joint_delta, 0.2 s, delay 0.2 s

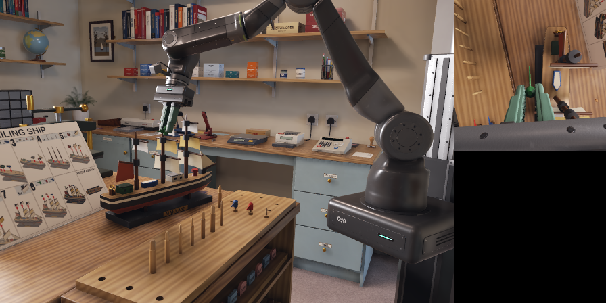R joints 47 44 60 19 71 -75, 492 -449 272, 31 12 -94, 38 -92 0, 13. Torso joints 488. Base. Camera 928 543 403, -54 -82 -18, -84 54 3

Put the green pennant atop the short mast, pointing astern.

R489578317496589562494 B500500500
